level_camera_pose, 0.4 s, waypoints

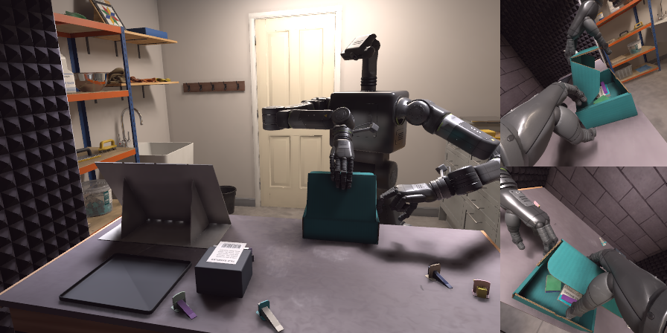R 306 339 1101, -2 100 -7, -24 -7 -97, 96, tips 16 -12 123, 21 103 125, 4 106 125, -13 107 122, -28 105 102. L 425 421 1017, -42 87 26, 89 45 -6, 57, tips 15 -11 124, 24 -83 125, 6 -83 125, -10 -40 66, -21 -40 59. Base. Camera 1414, -1 24 97, 100 4 0
R577585525498600493476493403096t500500500i500500500m500500500r500500500l500500500 L606605504458587526589545494057t500500500i500500500m500500500r500500500l500500500 B500500500

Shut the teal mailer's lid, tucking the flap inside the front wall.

R577585526498600492476491403096t499501500i501502499 L606606504458587526589545494057i501500500m499500500 B501500500
